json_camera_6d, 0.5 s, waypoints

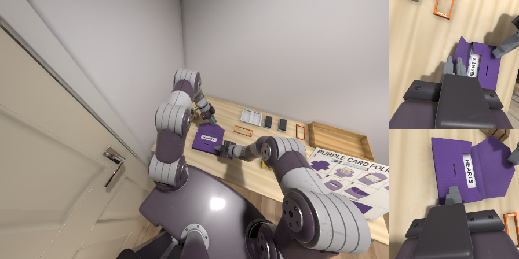R 140 115 835, -53 -1 85, 27 -95 16, 0. L 128 -49 881, 51 63 58, -30 77 -57, 11. Base. Camera 1586, 0 -54 -84
{"right": {"position": [0.140, 0.115, 0.835], "rotation": [-0.804, -0.317, -0.503, 0.273, -0.948, 0.161], "gripper": 0.000}, "left": {"position": [0.128, -0.049, 0.881], "rotation": [0.804, -0.119, -0.582, -0.299, 0.766, -0.569], "gripper": 0.011}, "base": [0.000, 0.000, 0.000]}

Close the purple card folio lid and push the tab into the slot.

{"right": {"position": [0.139, 0.119, 0.838], "rotation": [-0.807, -0.317, -0.498, 0.272, -0.948, 0.164], "gripper": 0.000}, "left": {"position": [0.128, -0.053, 0.882], "rotation": [0.801, -0.112, -0.588, -0.299, 0.776, -0.555], "gripper": 0.001}, "base": [0.000, 0.000, 0.000]}
